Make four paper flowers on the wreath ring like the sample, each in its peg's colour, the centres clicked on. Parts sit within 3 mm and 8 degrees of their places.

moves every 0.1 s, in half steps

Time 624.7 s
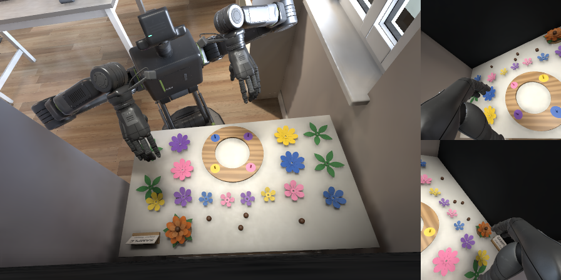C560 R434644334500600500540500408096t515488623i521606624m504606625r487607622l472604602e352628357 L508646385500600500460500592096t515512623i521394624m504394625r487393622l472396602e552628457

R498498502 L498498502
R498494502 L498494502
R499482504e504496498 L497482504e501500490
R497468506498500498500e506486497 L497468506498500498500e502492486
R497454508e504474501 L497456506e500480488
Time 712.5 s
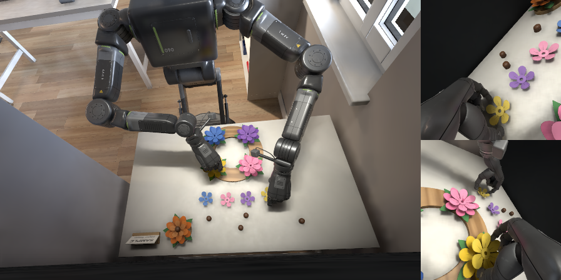C560 R478703336500600500564500423038t515510624i515582626m506544569r490541561l478540555e384645365 L534713306500600501524499597036t515488624i515418625m506457574r490460566l478461559e568634395

R498514502 Lt500499500i500502500m500500501r501500500l501500500
R498514502 Li500503500m500500501r501500500
R498512502 Lt500497500i500505500m500500498r500500498l500500499
Lt500498500i500502500m500500499r499500500l500500501
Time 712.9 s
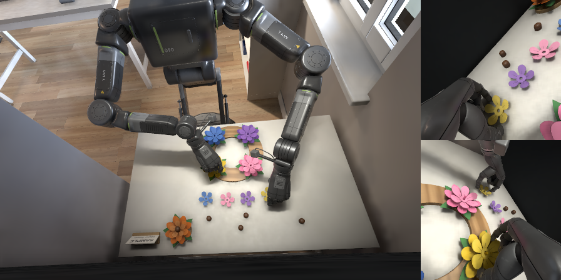C560 R478706336500600500564500423038t515509624i515581626m506544569r490541561l478540555e384646366 L534714306500600500523500597033t515486624i515421625m506457574r491460566l479461559e568635396

R498502502 Lt500499500i500499500m500500501
Lt500501500i500498500m500500502
Lm500500501
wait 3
L498496502
hold
hold
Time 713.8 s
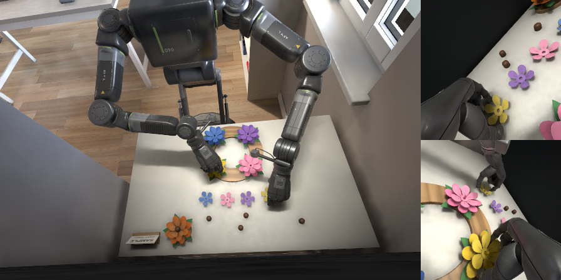C560 R478706336500600500564500423038t515509624i515581626m506544569r490541561l478540555e384646366 L534714306500600500523500597032t515486624i515421625m506457575r490460566l479461560e568635396

Rt500503500i500497500 Lt500495500i500505500
Rt500501500i500501500m500500502r500500502l500500501
Rt500497500i500505500m500500505r500499503l500500502 Lt500495500i500505500
Rt500496500i500506500m500500505 Lt500496500i500505500
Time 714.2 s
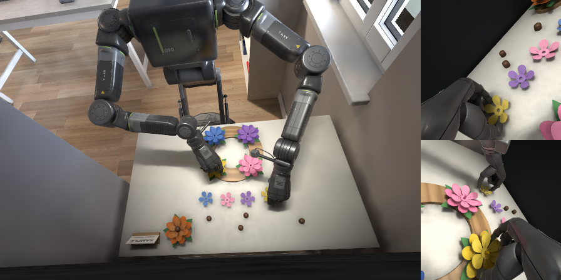C560 R478706336500600500564500423041t515508624i515584626m506543572r490540563l478540557e384646366 L534714306500600500523500597025t515481624i515426625m506457574r490460566l479461560e568635396

Rt500496500i500506500r500500502l500500502 Lt500496500i500505500
Ri500503500r500500502 Lt500496500
Rt500499500 Lt500499500i500502500
Lt500498499i500503499m500500498r500500499l500500498
R498484500r500500501l501499501 L496482502t500496499i500505499m500500497r500500497
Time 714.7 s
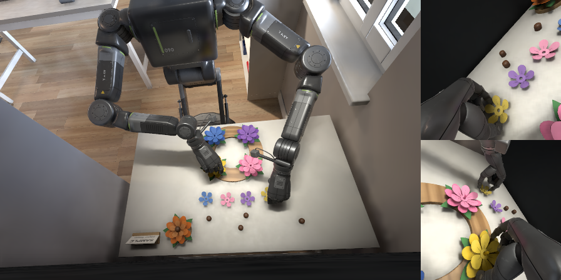C560 R478706336500600500564500423046t515505624i515589626m506543574r490540565l478540558e384646366 L534714306500600500523500597023t515480624i515428626m506457574r490460566l479461559e568635396

R498462500 L496452502l500500497e510476501
R479446497e479478495 L485424508i500503500m500500497e519460506
R450446490e451474498 L464408521
R417460482500498500500e426474505 L434424538
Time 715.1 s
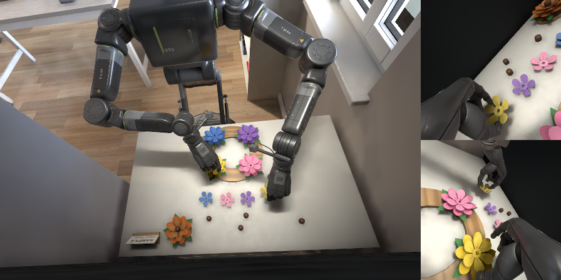C560 R475698335500600500564500423046t515505624i515589626m506543574r490540566l479539559e380643365 L531703307500600500523500597022t515479624i515428626m506457570r490460563l478461557e571628397

R402474478 L410452552
R394484475500498500500 L395480560502498500500
R394490475500498500500 L389494562
R394490475 L391496562
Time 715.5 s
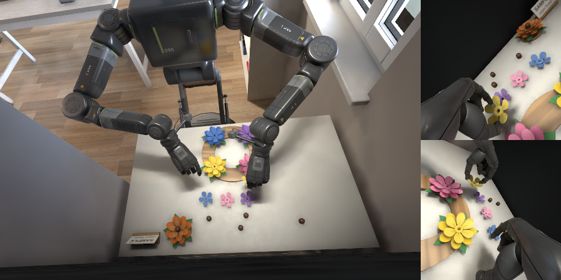C560 R455695330500600500565500424046t515505624i515589626m506543574r490540566l479539559e363638369 L512696318500600500522500598022t515479624i515428626m506457570r490460563l478461557e571629397

R396490477500498500500 L389498564
R394490475 L389500564e466522468
R396490477500498500500 L389502562500498500500i500504499r500499499
R404490478 L402508555
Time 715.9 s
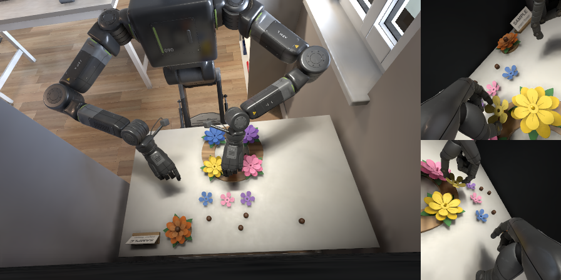C560 R435693325500600500566500425046t515505624i515589626m506543574r490540566l479539559e348633376 L491697330500600500522500598022t515479624i515428626m506457570r490460563l478461557e565633392

R419492480500498500500 L421520546
R446494489 L449524531502500500500
R475496495 L476516517
hold
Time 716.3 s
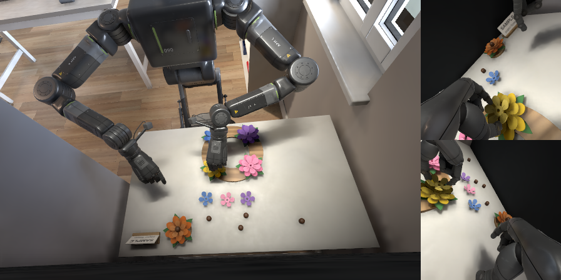C560 R424692322500600500567500426046t515505624i515589626m506543574r490540566l479539559e341630381 L480700336501600501521499598022t515479624i515429625m506457570r490459562l478461557e559639388

hold
hold
hold
hold
L502498500
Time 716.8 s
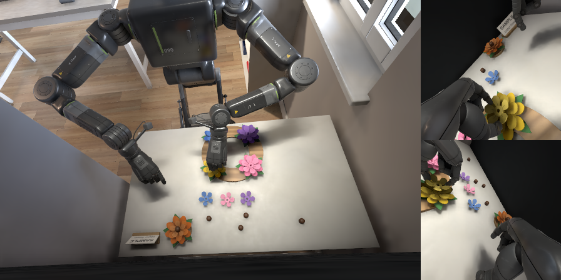C560 R424692322500600500567500426046t515505624i515589626m506543574r490540566l479539559e341630381 L480700336500600501521499598022t515479624i515429625m506457570r490459562l478461557e559639388

R502498502
hold
hold
hold
L502504502498502500500
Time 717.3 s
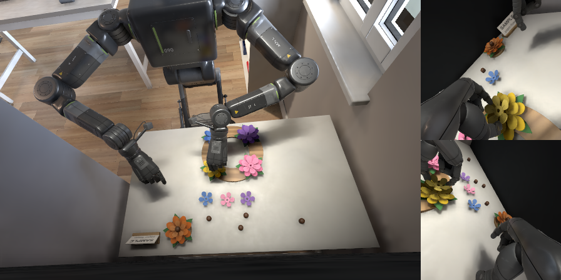C560 R424692322500600500567500426046t515505624i515589626m506543574r490540566l479539559e341630380 L480701336500600501521499598022t515479624i515429625m506457570r490459562l478461557e559639388

L502510502
L502514502
L500514500
L498512502
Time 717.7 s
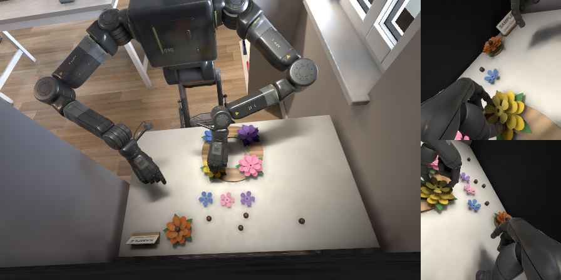C560 R424692322500600500567500426046t515505624i515589626m506543574r490540566l479539559e341630380 L480703336500600500522500598022t515479624i515429625m506457570r490459562l478461557e559640389

L498508502
L500502502
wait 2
Lt500498500i501502500
Lt501500500i500501500
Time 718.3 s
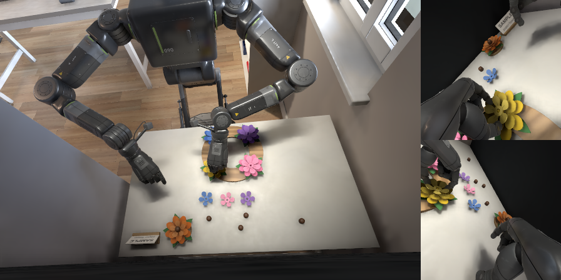C560 R424692322500600500567500426046t515505624i515589626m506543574r490540566l479539559e341630380 L480704336500600500522500598022t515479624i515429625m506457570r490459562l478461557e558641389

Lt500501500i500499500
Lt500502500i500498500
Lt500502500i500497500
Lt500503500i500497500
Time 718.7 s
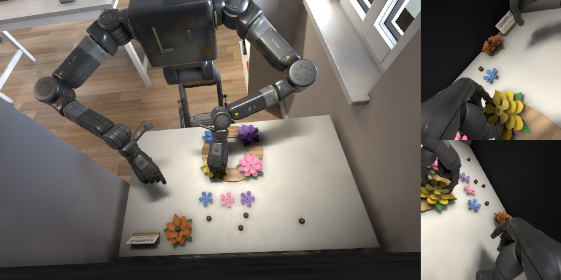C560 R424692322500600500567500426046t515505624i515589626m506543574r490540566l479539559e341630380 L480704336500600500522500598025t515481624i515427625m506457570r490459562l478461557e558641389

Lt500505500i500494500m500500502r500500502l500500501
Lt500504500m500500503l500500502
Lm500500503r500500502
Lm500500502r500500502
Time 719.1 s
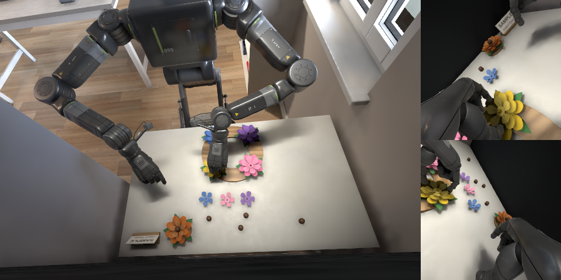C560 R424692322500600500567500426046t515505624i515589626m506543574r490540566l479539559e341630380 L480704336500600500522500598032t515486624i515421625m506457572r490459564l478461558e558641389

L502486502m500500502l501500501
L504462500500502500500l501500501e507476495
L518454482500508500500r500501501e518462498
L544466452500518500500e527456507
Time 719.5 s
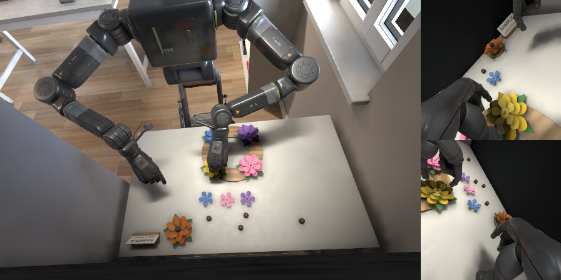C560 R424692322500600500567500426046t515505624i515589626m506543574r490540566l479539559e341630380 L481699335500600500524500597032t515486624i515421625m506457574r490459565l479461559e560637388

L570486429500526500500e532458514
R502498502 L579494420500530500500e526460511
L578498418500530500500e517464504
L578500418500530500500
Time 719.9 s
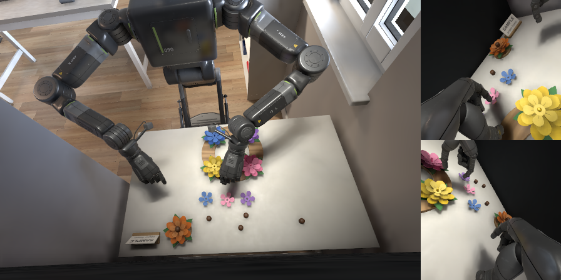C560 R424692322500600500567500426046t515505624i515589626m506543574r490540566l479539559e342629380 L495698320501600501541499591032t515486624i515421625m506457574r490460566l479461559e565629390

L575508420500530500500
L575520422498530500500
L560534436498528500500
L543548456498522500500
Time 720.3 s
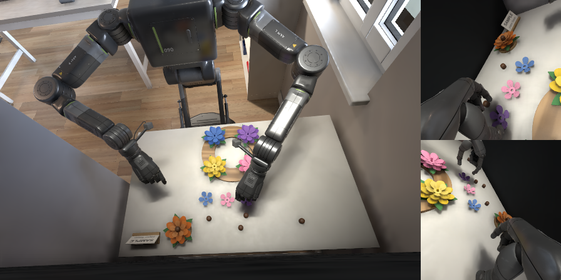C560 R424692322500600500567500426046t515505624i515589626m506543574r490540566l479539559e342629380 L509701305500600501558499582032t515486624i515421625m506457574r490460566l479461559e562629387

L521544477500516500500
L509526493
hold
hold
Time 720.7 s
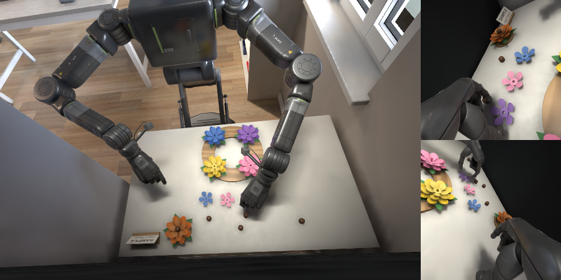C560 R424692322500600500567500426046t515505624i515589626m506543574r490540566l479539559e341629381 L512708301500600501563499577032t515486624i515421625m506457574r490460566l479461559e559633386

hold
hold
L500512502498502500500
L500526504
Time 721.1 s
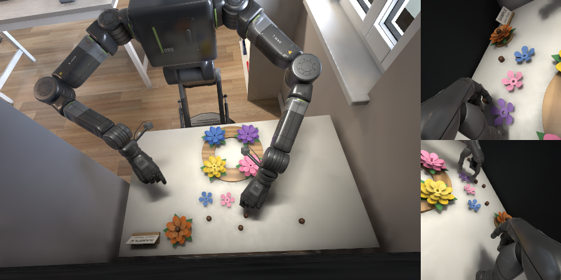C560 R424692322500600500567500426046t515505624i515589626m506543574r490540566l479539559e342629381 L512709301500600500564500577032t515486624i515421625m506457574r490460566l479461559e559634386

L499534504
L500526502
L500514502
hold
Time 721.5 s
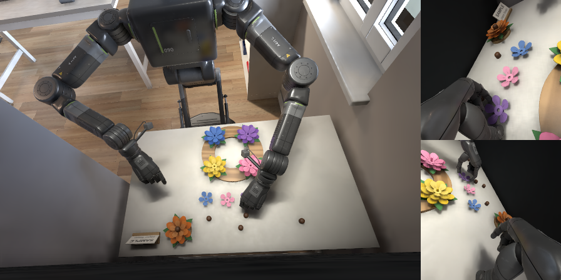C560 R424692322500600500567500426046t515505624i515589626m506543574r490540566l479539559e342629381 L512714302500600500564500577032t515486624i515421625m506457574r490460566l479461559e557637386

hold
L500498502
hold
Lt500494500i500505500
Lt500490500
Lt500495500i500505500
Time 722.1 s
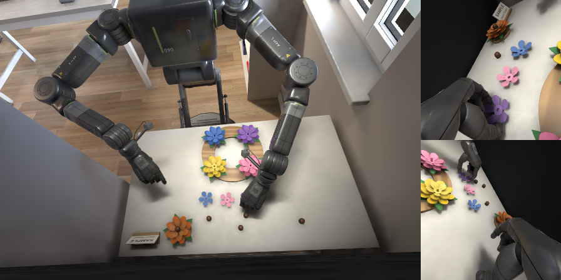C560 R424692322500600500567500426046t515505624i515589626m506543574r490540566l479539559e342629381 L512714302500600500564500577024t515480624i515425625m506457574r490460566l479461559e557637386

Lt500496500i500505500
Lt500497500i500505500
Li500505500
Lt500498499i500503499m500500499
Lm500500498r500499498l500500499
L500482502t500496499i500505499m500500497r500500497l500500498
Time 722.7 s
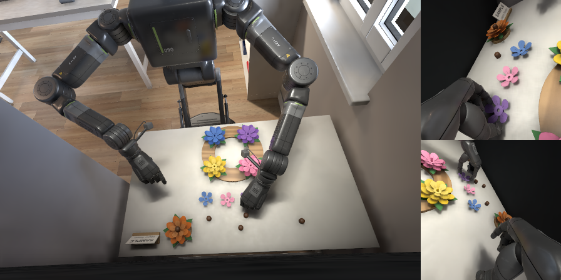C560 R424692322500600500567500426046t515505624i515589626m506543574r490540566l479539559e342629381 L512714302500600500564500577022t515479624i515428625m506457573r490460566l479461559e557637386

L500454502500502500500m500500497
L502426514500510500500r500500498l500500498e527460507
L502410536500522500500e541454519
L502420566500532500500e553460538
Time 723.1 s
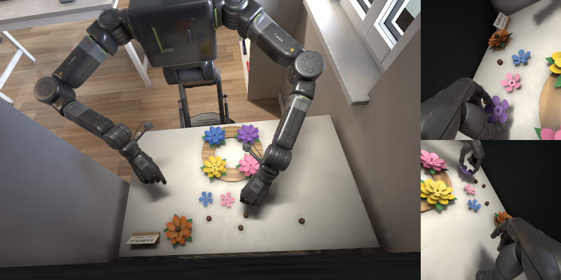C560 R424692322500600500567500426046t515505624i515589626m506543574r490540566l479539559e341630381 L512703304501600500569500573021t515479624i514428625m506457571r490460563l478461557e562631388

L506452596500534500500e559476555
L507482618500534500500e559490565
L508496626502536502500e555492572
L508498626502536502500
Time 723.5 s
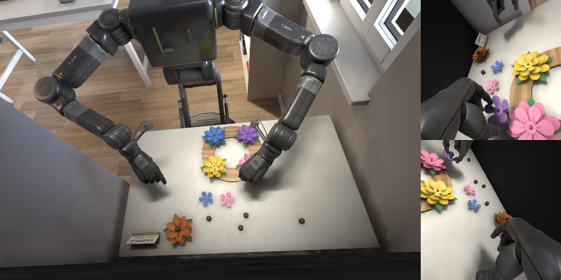C560 R424692322500600500567500426046t515505624i515589626m506543574r490540566l479539559e341629381 L514696324501600499583500555021t515479624i514428625m506457571r490460563l478461557e573627400

L508500624502536500500
L508500628502534500500
L508498626502534500500
L508500626502534500500
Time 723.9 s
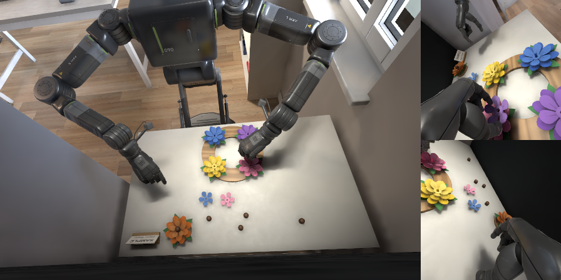C560 R424692322500600500567500426046t515505624i515589626m506543574r490540566l479539559e342629380 L515696348501600499594500535021t515479624i514428625m506457571r490460563l478461557e582625414

L506504624502536500500
L506512612502534500500
L505522588502528500500
L504524560502518500500
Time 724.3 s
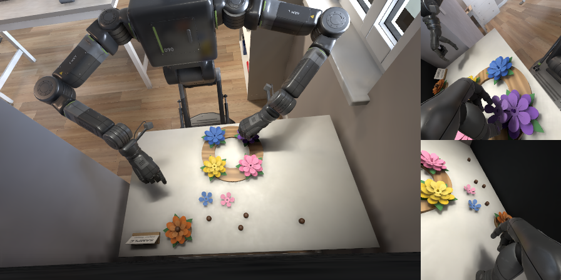C560 R424692322500600500567500426046t515505624i515589626m506543574r490540566l479539559e342629380 L517698369501600499599499514021t515479624i514428625m506457571r490460563l478461557e586623425

L500514528e503494508
hold
L498498498500502500500
L500498500
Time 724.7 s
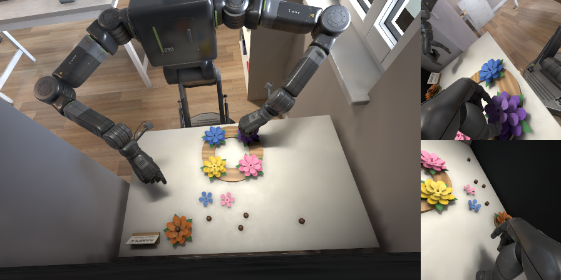C560 R424692322500600500567500426046t515505624i515589626m506543574r490540566l479539559e342629380 L517701372501600500600499510021t515479624i514428625m506457571r490460563l478461557e586622426

hold
hold
L498504502500500502500
L500510502500502502500
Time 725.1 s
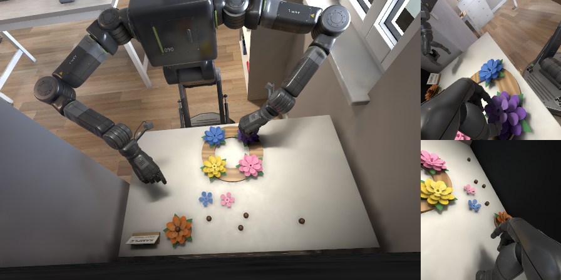C560 R424692322500600500567500426046t515505624i515589626m506543574r490540566l479539559e342629380 L517701372501600500600499509021t515479624i514428625m506457571r490460563l478461557e586622426

L500514502
L500514500
L498512500
L498508500
